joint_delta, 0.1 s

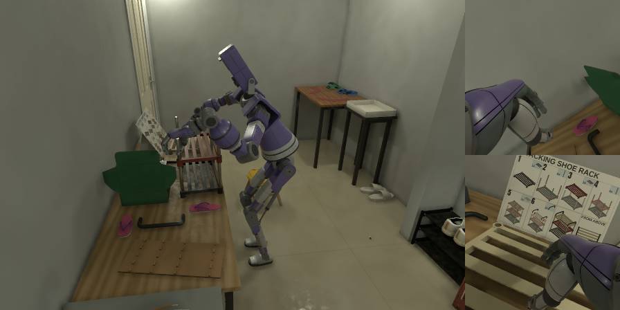R joints 66 76 -64 66 124 -33 -26, 498 -508 64, 2 29 -96, 100 -8 0, 71, tips 14 4 124, 21 90 125, 4 90 125, -13 90 121. L joints 69 62 16 84 63 -87 -13, 519 546 422, 34 0 -94, -94 0 -34, 30, tips 15 -24 124, 21 -69 125, 4 -70 125, -13 -70 121. Torso joints 429. Base. Camera 402 1719 955, -11 -89 -43, -99 13 -1

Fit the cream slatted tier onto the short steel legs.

R482480509476516507472500t500500500m500500499r500501500 Lt500500500i500500500m499500500r500500500 B500500500
